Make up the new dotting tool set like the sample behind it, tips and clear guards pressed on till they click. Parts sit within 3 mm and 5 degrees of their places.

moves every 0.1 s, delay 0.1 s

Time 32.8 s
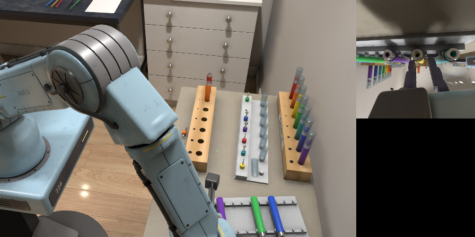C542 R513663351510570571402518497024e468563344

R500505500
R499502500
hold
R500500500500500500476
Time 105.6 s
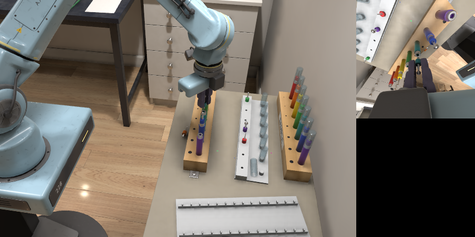C542 R514637418501600500422500438011e448548447

R501504499
R501506499
R500507500
R500507500
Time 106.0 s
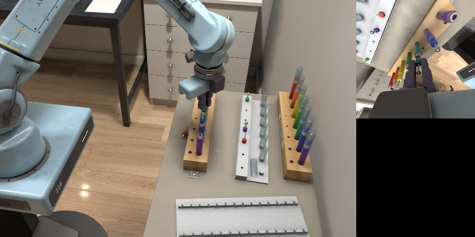C542 R514639417501600500422500438011e449550447

R500508500
R500510500
R500510500
R500508500
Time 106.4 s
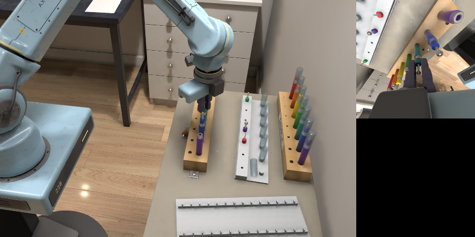C542 R514641417501600500422501438011e450551448

hold
R500503501e500504503
R500500500
hold
R500500500
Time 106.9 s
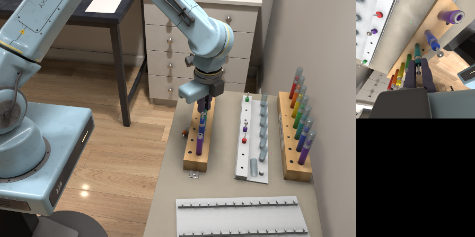C542 R514641417501600500422500438011e450551448

hold
hold
R501499501500500500510
R502499501500500500509
R501500501
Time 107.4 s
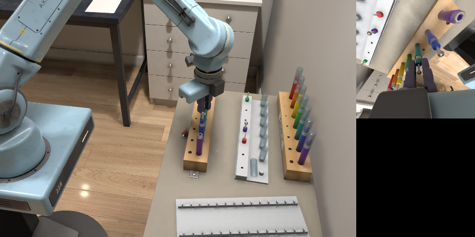C542 R514641418501600500422500438016e450551448

hold
hold
hold
hold
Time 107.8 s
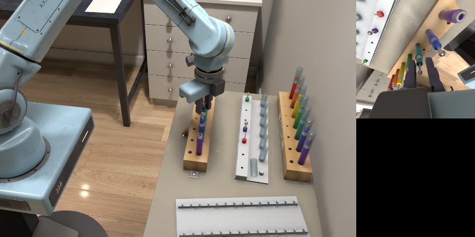C542 R515641418501600500422500438020e450551448

hold
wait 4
R500491500
R500481500
R500473500
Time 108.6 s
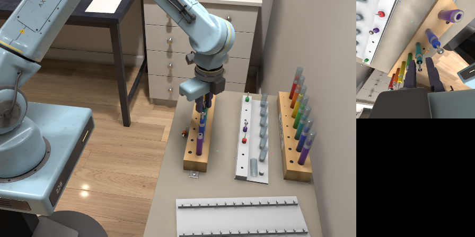C542 R515639418501600500422500438020e449551448

R503470500
R514474497
R525486494
R531509493
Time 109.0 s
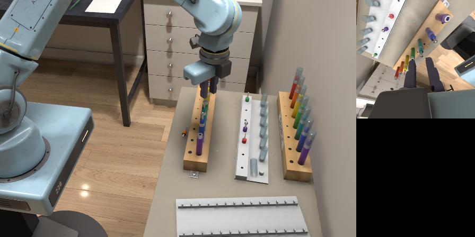C542 R518627417501600500422501438020e447546445

R532528493e534530499
R532539494
R530541494
R528539493
